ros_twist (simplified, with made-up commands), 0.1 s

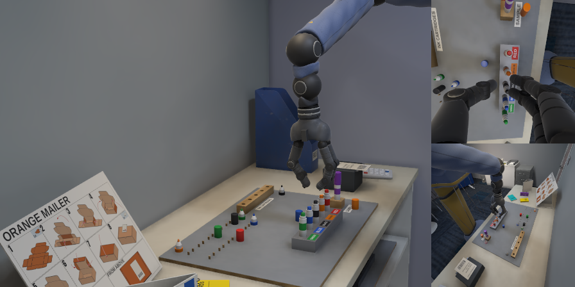R 596 -340 146, -8 1 -100, -94 33 8, 23, tips 0 -24 177, 15 22 178, -15 22 178. Base. Camera 586 1161 603, 18 -96 -23, -98 -18 -3

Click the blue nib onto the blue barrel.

twist: {linear: {x: 0.222, y: 0.006, z: 0.013}, angular: {x: -0.03, y: -0.06, z: -0.48}}
gripper: {position: 0.024}
thumb: {thumb_x: 0.000, thumb_y: 0.000, thumb_z: 0.000}
index: {index_x: 0.000, index_y: 0.000, index_z: 0.000}
middle: {middle_x: 0.000, middle_y: 0.000, middle_z: 0.000}
cmd_vel: {linear: {x: 0.000, y: 0.000}, angular: {z: 0.00}}
